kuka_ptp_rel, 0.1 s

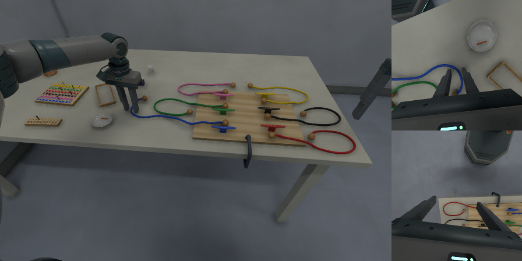R joints 105 50 -88 100 102 -102 51, 594 -314 243, 0 0 -100, 0 100 0, 128. L joints 91 50 -103 71 95 -78 21, 696 458 18, 0 0 -100, 0 100 0, 33. Torso joints 617. Camera 134 22 564, 67 19 -72, 27 -96 0

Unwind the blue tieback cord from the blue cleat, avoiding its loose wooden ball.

L: PTP_REL {A1 1.10, A2 0.31, A3 0.40, A4 0.60, A5 0.16, A6 -1.37, A7 0.25}
L: GRIP(42.4)
